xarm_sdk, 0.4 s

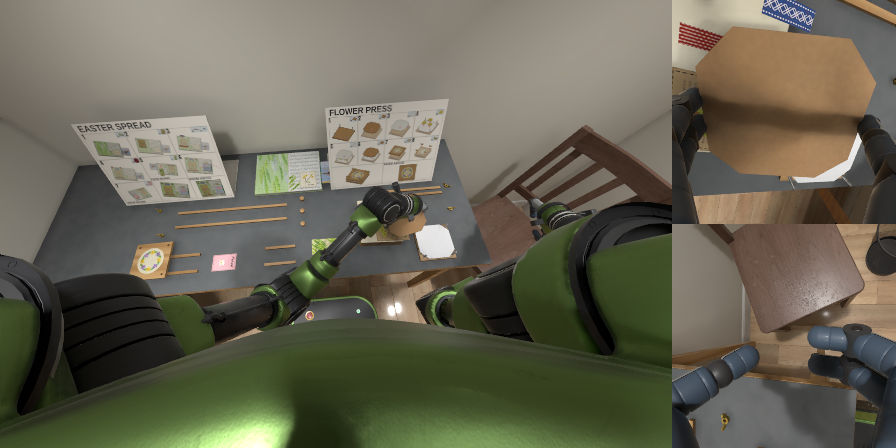R 327 -654 141, 24 -41 -88, -97 -13 -20, 34, tips 0 -26 130, 12 25 130, -12 24 130. L 408 -268 97, 19 -25 -95, 14 -95 28, 121, tips 0 69 146, 12 -69 147, -12 -69 147. Base. Camera 92 -7 781, 41 -3 -91, -9 -100 0
right.set_servo_cartesian([327.2, -653.6, 140.7, -167.0, -25.7, -88.3])
right.set_gripper_position(229)
right.move_thumb(0.0, -26.5, 129.6)
right.move_index(11.5, 24.7, 130.3)
right.move_middle(-11.5, 24.5, 130.3)
left.set_servo_cartesian([407.7, -267.5, 96.7, 163.6, -8.2, 11.0])
left.set_gripper_position(813)
left.move_thumb(0.0, 69.0, 146.4)
left.move_index(11.5, -68.7, 147.4)
left.move_middle(-11.5, -68.7, 147.2)
base.move(0.0, 0.0, 0.0)

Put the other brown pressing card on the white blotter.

right.set_servo_cartesian([327.2, -653.6, 140.6, -166.9, -25.7, -88.3])
right.move_thumb(0.0, -26.4, 129.7)
right.move_index(11.5, 24.1, 130.1)
right.move_middle(-11.5, 24.6, 130.2)
left.set_servo_cartesian([391.1, -372.1, 69.9, 178.1, -1.0, 1.9])
left.set_gripper_position(712)
left.move_thumb(0.0, 62.2, 148.3)
left.move_index(11.5, -62.7, 149.2)
left.move_middle(-11.5, -62.9, 148.4)
base.move(0.1, -0.1, 0.0)
